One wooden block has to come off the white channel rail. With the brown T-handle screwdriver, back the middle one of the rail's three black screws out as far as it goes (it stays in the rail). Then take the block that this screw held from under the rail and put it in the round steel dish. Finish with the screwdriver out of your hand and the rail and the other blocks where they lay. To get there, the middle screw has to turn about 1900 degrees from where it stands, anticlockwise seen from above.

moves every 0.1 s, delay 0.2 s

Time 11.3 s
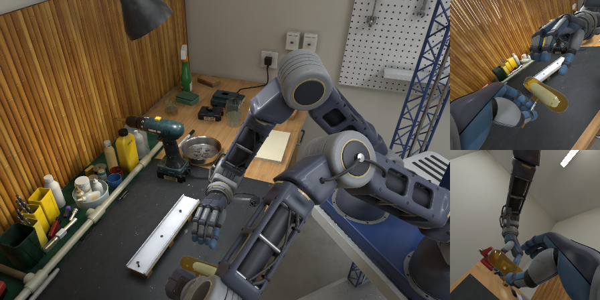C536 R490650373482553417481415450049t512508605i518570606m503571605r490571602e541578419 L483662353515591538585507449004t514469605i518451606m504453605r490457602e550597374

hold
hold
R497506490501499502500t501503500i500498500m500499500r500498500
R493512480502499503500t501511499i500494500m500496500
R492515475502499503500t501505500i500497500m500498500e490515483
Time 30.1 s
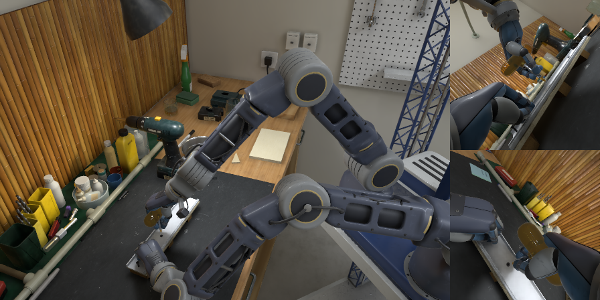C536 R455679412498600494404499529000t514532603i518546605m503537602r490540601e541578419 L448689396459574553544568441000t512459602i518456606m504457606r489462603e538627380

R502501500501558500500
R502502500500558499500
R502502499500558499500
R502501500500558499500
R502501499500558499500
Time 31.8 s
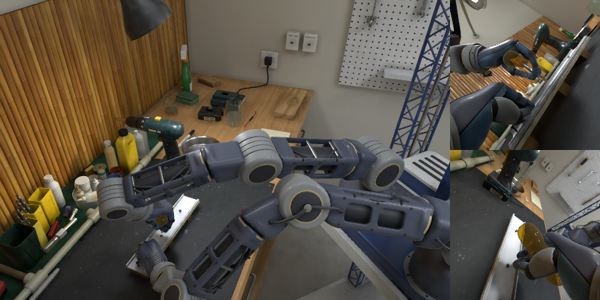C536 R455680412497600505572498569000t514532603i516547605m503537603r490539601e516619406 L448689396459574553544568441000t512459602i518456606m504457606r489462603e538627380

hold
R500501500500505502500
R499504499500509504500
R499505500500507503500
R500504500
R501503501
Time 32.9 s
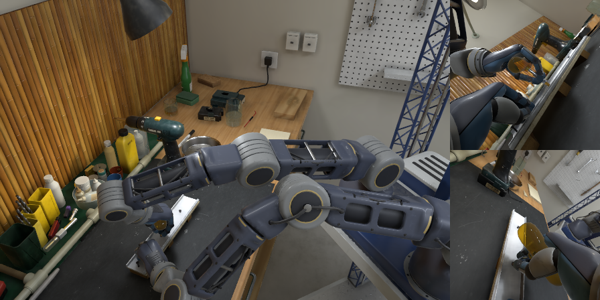C536 R454683412494600506578501562000t514532603i516547605m503537603r490539601e515622407 L448689396459574553544568441000t512459602i518456606m504457606r489462603e538627380

R502506500
R502509500500498500500
R502509500500490499500e503494498
R502509500500480499500t501514494m501500500r501499500
R502509500500468499500
R503509500500458500500
R503509500500452500500
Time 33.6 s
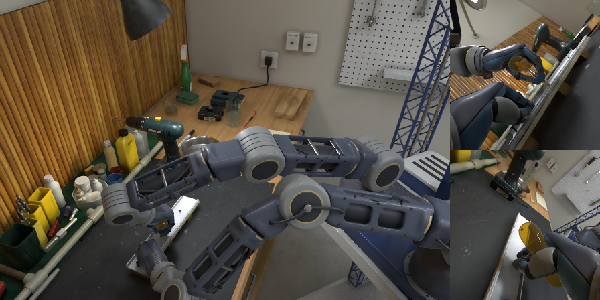C536 R454683411493600505564501577000t516532603i516547605m504536603r490539601e517617406 L448689396459574554544568441000t512459602i518456606m504457606r489462603e538627380

R502509500500451499500e523462499
R502509500500451499500e521466505
R502509501500451499500e520469508
R503509500500451500500e518473510
R503509500500451500500
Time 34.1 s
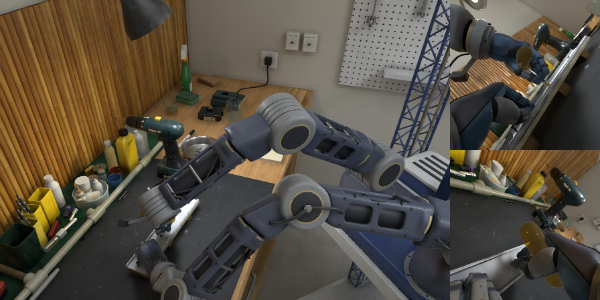C536 R454683411492600498485501599000t516532603i516547605m504536603r490538601e530595404 L448689396459574554544568441000t512459602i518456606m504457606r489462603e538628380

R503509500501451499500
R503509500501451499500
R503509501500451499500
R504509501500453499500
R504509501500462499500
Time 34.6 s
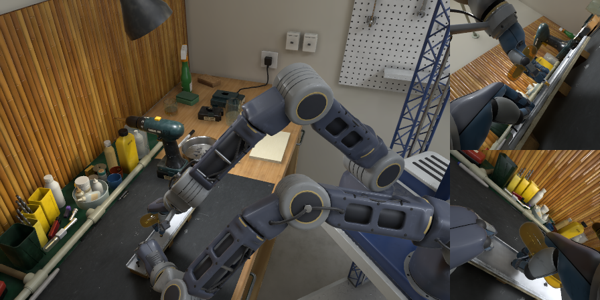C536 R454683411496600493415500553000t516532603i516547605m504536603r490538601e539582411 L448689396459574553544568441000t512459602i518456606m504457606r489462603e538628380

R504509501500472499500
R504510500501477498500
R504510500501479498500
R503511501500479498500
R504511501500478498500
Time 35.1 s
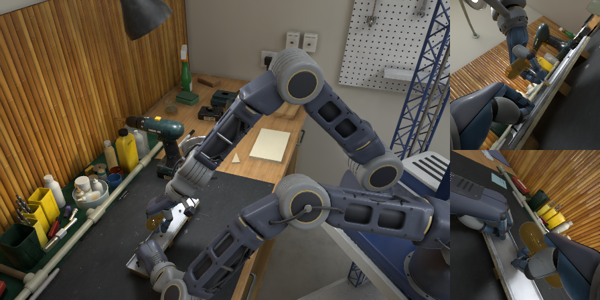C536 R455683411500600492400500496000t516532603i516548605m504537603r490538601e537580432 L448689396459574553544568441000t512459602i518456606m504457606r489462603e538627380

R504510501500478499500e487524562
R504510501500478499500e489529556
R503510501500478499500e490535553
R504510501500475498500
R504510501501469498500
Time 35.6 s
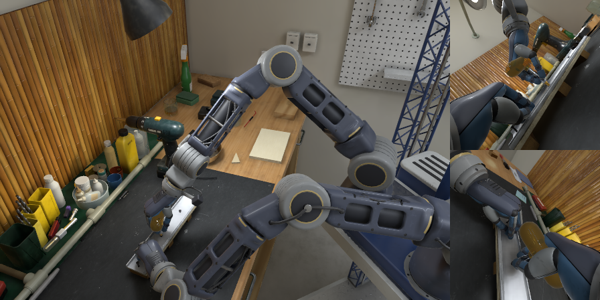C536 R455683412503600493409500460000t516532603i516548605m504536603r490538601e533591463 L448689396459574553544568441000t512459602i518456606m504457606r489462603e538628380

R503509502500463499500
R503509502500458499500
R503509502500455499500
R503509502500453499500
R503509502500451499500
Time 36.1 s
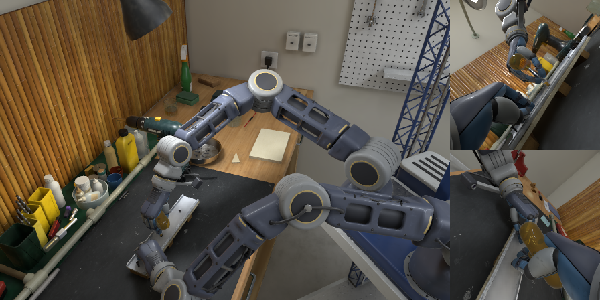C536 R454683412507600497445501416000t516532603i516548605m504537603r490538601e528617483 L448689396459574553544568441000t512459602i518456606m504457606r489462603e538627380

R502509502501451499500e473536464
R502509502501451499500
R502509502501451500500
R502509502501451500500
R502509502501458499500
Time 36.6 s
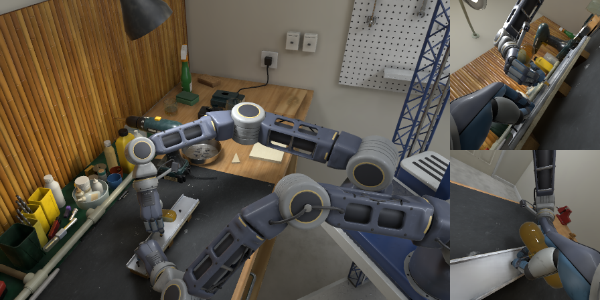C536 R454683412507600502528500404000t516532603i516548605m504537603r490538601e516636471 L448689396459574553544568441000t512459602i518456606m504457606r489462603e538627380

R502508502502469499500
R502504502502485500500
R502499503501500500500
R502493503501504500500
R503487503501503500500 L502508501
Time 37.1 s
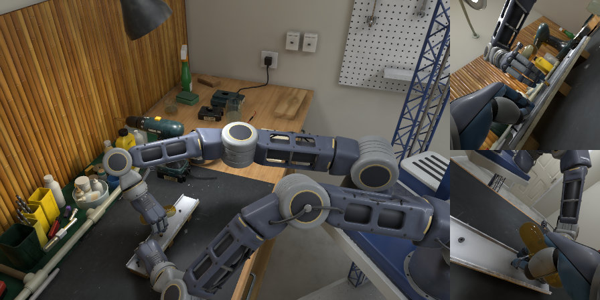C536 R454683412505600506571501430000t516532603i516548605m504537603r490538601e509638446 L448689396459574554544568441000t512459602i518456606m504457606r489462603e538627380

R502489501500510500500
R501495500500521500500e506500531 Lr501501499
R501498500500536500500
R502499501500550500500
R503498502500557500500
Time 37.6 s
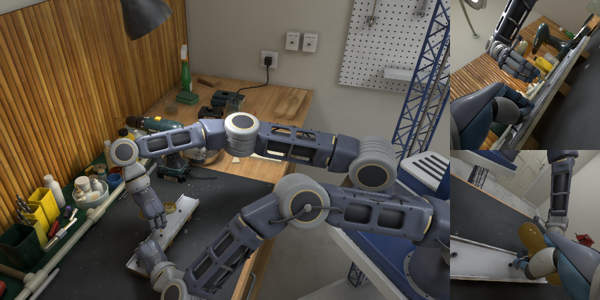C536 R454679412507600505544501410000t516532603i516548605m504537603r490538601e512636461 L448689396459574553544568441000t512459602i518456606m504457606r490462602e538627380

R503499500499557500500e532475553
R502499499499554501500
R502499499499550501500
R502498500499545500500e521444498 L502507500
R502499500499540500500
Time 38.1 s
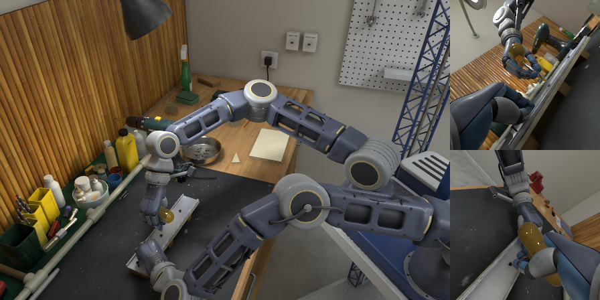C536 R455679412508600498456502410000t516532603i516548605m504537603r490538601e525624483 L448689396459574553544568441000t512459602i518456606m504457606r490462602e538627380

R502500499500538500500
R502499499500536500500
R501498499500532501500e512448433
R501497500500529501500
R501498500500528500500e510473434
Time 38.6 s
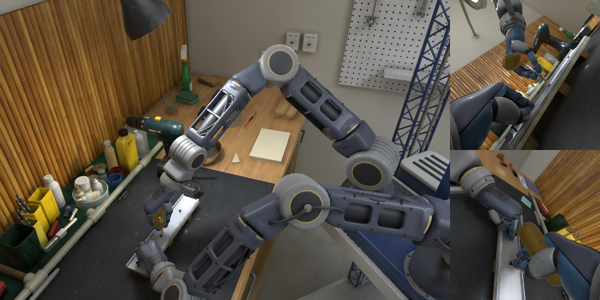C536 R455680412505600493408502462000t516532603i516548605m504537603r490538601e533592468 L448689396459574554544568441000t512459602i518456606m504457606r490462602e538627380

R501497500500529500500t501514495m500499499e509482439 L502508501
R500498500500535500500e507490444
R500498500500541501500
R500499500501546501500
R500500500501552500500
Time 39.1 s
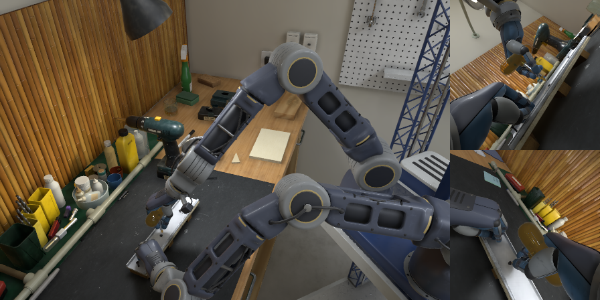C536 R455679411500600491402502518000t516532603i516548605m504537603r490538601e539578435 L448689396459574553544568441000t512459602i518456606m504457606r490462602e538627380

R500501500501557500500
R501501499500558500500
R501501499500558499500
R501501500500559499500e472540482
R501501499500558499500
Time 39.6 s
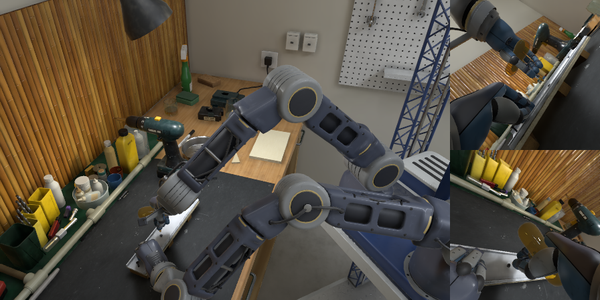C536 R454679411492600496461501592000t516532603i516548605m504537603r490538601e535585416 L448689396459574553544568441000t512459602i518456606m504457606r490462602e538627380

R501501500500558499500
R501501500500553499500
R501500501500542499500
R501500501500528499500
R501499501500513500500
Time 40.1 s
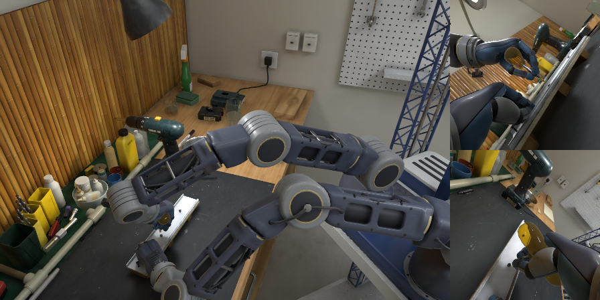C536 R454679411493600504559501581000t516532603i516548605m504537603r490538601e520608409 L448689396459574553544568441000t512459602i518456606m504457606r490462602e538627380

hold
hold
hold
R500502500499507499500
R500504500498513499500
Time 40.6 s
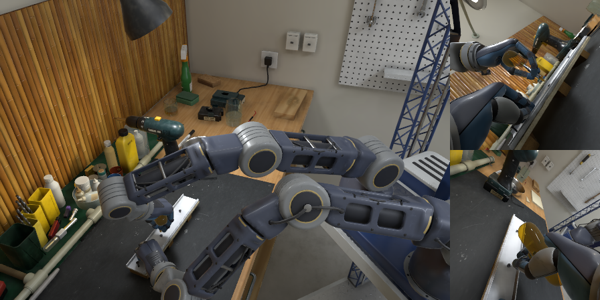C536 R454679411494600506572501569000t516532603i516548605m504537603r490538601e516616410 L448689396459574553544568441000t512459602i518456606m504457606r490462602e538627380

R501505501499510499500
R501504501
R501504500
R501504500
R501504500
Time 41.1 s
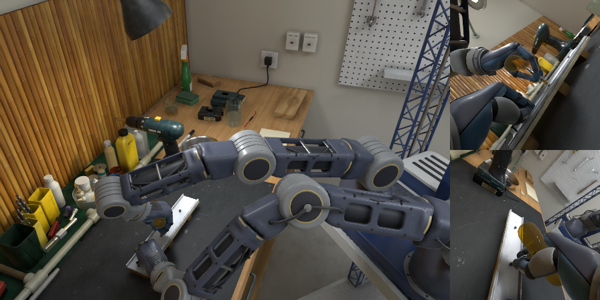C536 R454682412496600505581500559000t516532603i516548605m504537603r490538601e514623412 L448689396459574553544568441000t512459602i518456606m504457606r490462602e538627380

R501503500t501515494i500488496
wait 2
R502506501
R502509501500498500500
R502509500500491500500
R502509500500481500500t499514494i500488495e506482497
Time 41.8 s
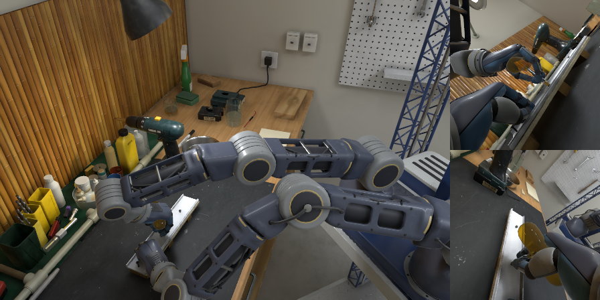C536 R454683411495600505580501559000t516532603i517547606m504537602r490538601e514623411 L448689396459574553544568441000t512459602i518456606m504457606r490462602e538627380

R502509500500469499500e511472497
R502509500500460499500
R502509500500455499500
R503509500500454499500
R503509500500454499500
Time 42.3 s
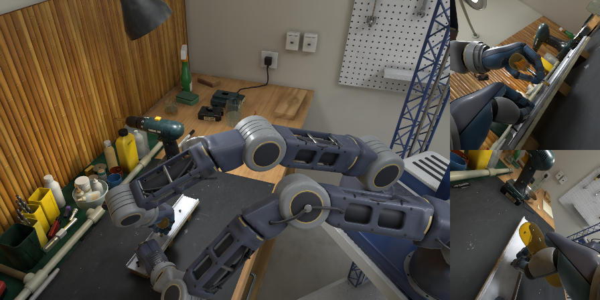C536 R454683411493600503550501587000t516532603i517547605m504536602r490538601e519610410 L448689396459574553544568441000t512459602i518456606m504457606r490462602e538627380

R503509500500454499500
R503509500500454499500e517472513
R503509500500454499500e514476516
R503509501500454499500e513479517
R504509501500454499500
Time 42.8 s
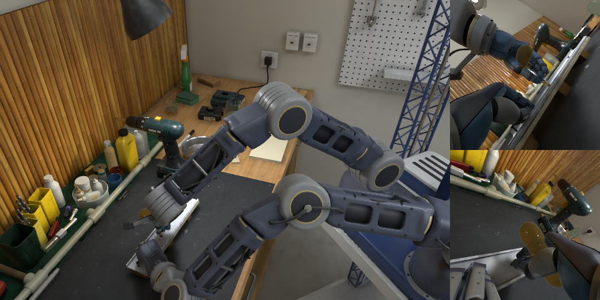C536 R454683411493600498471500596000t516532603i517547605m504536602r490538601e530591413 L448689396459574553544568441000t512459602i518456606m504457606r490462602e538627380

R504509501500454499500
R504509501501454499500
R504509501501454499500
R504509502501455498500
R504509502500462498500e492504534
